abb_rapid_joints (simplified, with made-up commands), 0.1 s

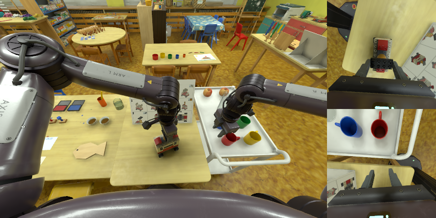R joints 112 64 -120 119 -77 3 42, 405 -288 157, 0 0 -100, -98 -18 0, 41. L joints 108 9 -110 107 -68 13 118, 385 -21 173, 0 -1 -100, 93 36 -1, 63. Torso joints 702. Base. Head -1 50. Camera 132 -3 668, 64 -1 -77, -1 -100 0
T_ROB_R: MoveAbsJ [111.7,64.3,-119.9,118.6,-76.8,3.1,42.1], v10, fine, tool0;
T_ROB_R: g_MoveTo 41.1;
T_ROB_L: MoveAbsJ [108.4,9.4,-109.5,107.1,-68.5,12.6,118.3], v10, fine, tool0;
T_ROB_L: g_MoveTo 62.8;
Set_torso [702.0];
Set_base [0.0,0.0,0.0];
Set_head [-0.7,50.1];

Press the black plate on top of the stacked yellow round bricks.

T_ROB_L: MoveAbsJ [108.4,9.3,-109.6,106.9,-68.5,12.7,118.2], v10, fine, tool0;
T_ROB_L: g_MoveTo 78.2;
